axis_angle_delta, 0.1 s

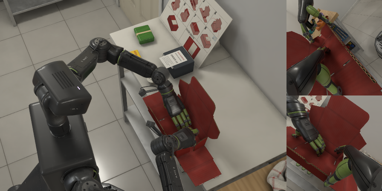R 463 -16 918, 15 19 -97, 95 25 20, 96, tips 15 -13 123, 24 106 124, 7 106 125, -10 40 67, -21 39 60. L 487 142 846, 16 -1 -99, -9 100 -2, 96, tips 14 37 105, 21 -130 107, 4 -131 108, -13 -131 104, -31 -125 84. Base. Camera 89 -696 2244, 18 58 -80, 95 -32 -2

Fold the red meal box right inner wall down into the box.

right position: -0.2 -0.7 0.6; rotation: -0.21 -0.52 0.83 0.9; thumb: 0.0 0.1 0.1; index: 0.0 0.0 0.0; middle: 0.0 0.0 0.0; ring: 0.0 0.0 0.0; little: 0.0 0.0 0.0
left position: -0.6 0.7 -2.1; rotation: 0.66 0.75 -0.10 1.9; thumb: 0.5 -0.5 0.3; index: 0.0 0.3 0.2; middle: 0.4 1.6 0.8; ring: 0.0 0.0 0.0; little: 0.0 -0.1 -0.1
base: 0.0 0.0 0.0
